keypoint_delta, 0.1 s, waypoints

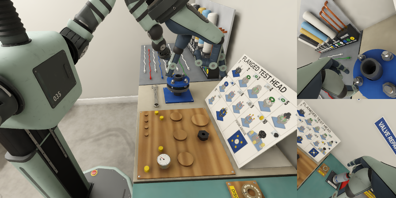R 81 146 277, -1 100 0, 99 1 -12, 61, tips 13 -11 103, 13 89 104, 5 37 62, -9 34 56. L 104 430 852, 0 100 0, -61 0 -79, 21, tips 13 -16 105, 13 -62 105, 5 -37 62, -8 -34 55. Base. Camera 573, -4 59 81, 100 6 0

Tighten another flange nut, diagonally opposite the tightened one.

R500500500504500499495500500t500500500i500499501m500500501r500500500 L500528498503500503496500497t501501500i500499500m500500500r500500499 B500500500
